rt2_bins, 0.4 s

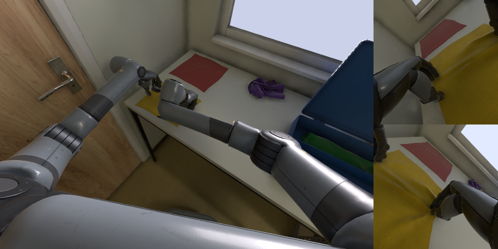R 596 101 818, -1 2 -100, 90 -44 -2, 0, tips 15 39 124, 24 51 125, 6 53 125, -13 48 121. L 685 285 818, 1 -1 -100, -89 45 -1, 41, tips 17 -18 124, 26 -75 125, 6 -75 125, -15 -76 121. Base. Head 10 56. Camera 119 12 1396, 55 10 -83, 17 -99 0

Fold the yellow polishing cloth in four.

0 128 128 128 128 128 128 255 128 128 128 128 128 128 128 128 128 128 128 128 128 128 124 128 128 128 146 128 127 128 128 128 128 128 127 128 128 128 128 128 128 128 128 128
